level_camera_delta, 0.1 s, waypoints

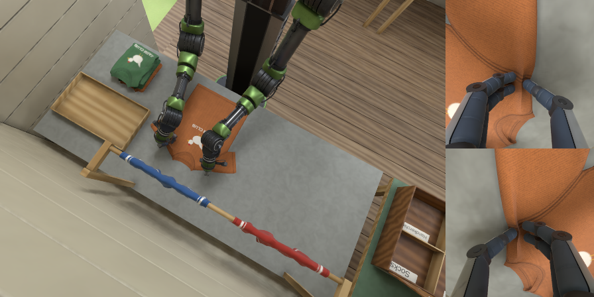R -224 1139 314, 0 100 0, 75 0 66, 9, tips 0 -13 145, 12 13 146, -12 13 146. L -12 1139 190, 0 100 0, -21 0 -98, 12, tips 0 14 146, 12 -14 146, -12 -15 146. Base. Camera 1157, 5 97 24, 100 -5 0

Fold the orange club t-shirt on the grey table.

R503504504500500500491t500506501i500495501m500495501 L502505505501500500488t500493500i500506500m500505500 B500501500
